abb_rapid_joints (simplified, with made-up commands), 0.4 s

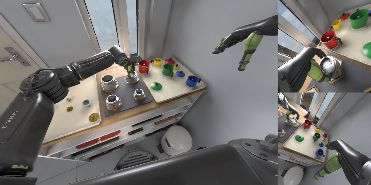R joints 44 94 0 117 97 -95 27, 343 -410 312, 0 0 -100, 100 0 0, 96, tips 15 -12 123, 21 106 124, 4 106 125, -13 107 122, -28 104 102. L joints 86 7 -88 64 65 -57 41, 621 -70 79, -1 -6 -100, -91 41 -2, 65, tips 15 -7 124, 24 -88 125, 6 -87 125, -10 -41 62, -21 -40 56. Torso joints 406. Base. Camera 98 -19 500, 62 -13 -77, -20 -98 0
T_ROB_R: MoveAbsJ [44.5,93.7,0.5,116.5,96.8,-95.5,26.6], v10, fine, tool0;
T_ROB_R: g_MoveTo 96.0;
T_ROB_R: Set_thumb [14.9,-12.0,123.1];
T_ROB_R: Set_index [21.1,105.6,124.2];
T_ROB_R: Set_middle [3.9,106.3,125.3];
T_ROB_R: Set_ring [-12.6,106.7,121.6];
T_ROB_R: Set_little [-28.2,104.4,102.2];
T_ROB_L: MoveAbsJ [86.5,6.9,-88.4,64.4,65.3,-56.7,40.9], v10, fine, tool0;
T_ROB_L: g_MoveTo 65.3;
T_ROB_L: Set_thumb [14.8,-7.0,124.4];
T_ROB_L: Set_index [24.0,-87.7,125.1];
T_ROB_L: Set_middle [6.4,-86.9,125.2];
T_ROB_L: Set_ring [-9.8,-41.2,61.8];
T_ROB_L: Set_little [-21.3,-40.2,55.7];
Set_torso [406.1];
Set_base [0.0,0.0,0.0];

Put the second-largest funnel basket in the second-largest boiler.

T_ROB_L: MoveAbsJ [86.6,6.8,-88.4,64.4,65.1,-57.0,41.5], v10, fine, tool0;
T_ROB_L: g_MoveTo 77.0;
T_ROB_L: Set_thumb [14.8,-0.1,124.4];
T_ROB_L: Set_index [24.0,-92.7,125.1];
T_ROB_L: Set_middle [6.4,-93.9,125.2];
T_ROB_L: Set_ring [-9.9,-41.2,63.8];
T_ROB_L: Set_little [-21.3,-40.2,57.7];
